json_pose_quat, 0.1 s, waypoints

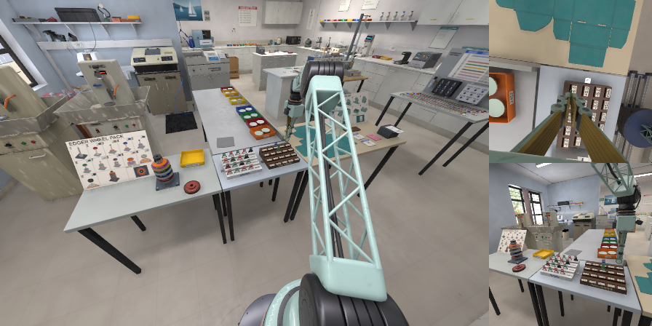R 957 -479 149, -1 1 -100, -100 0 1, 2. Camera 60 182 786, 72 -25 -65, -33 -94 0
{"arm": {"position": [0.957, -0.479, 0.149], "rotation": [0.001, -0.706, 0.708, 0.009], "gripper": 0.002}}

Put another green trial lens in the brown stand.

{"arm": {"position": [0.959, -0.485, 0.139], "rotation": [-0.001, -0.710, 0.704, 0.001], "gripper": 0.000}}
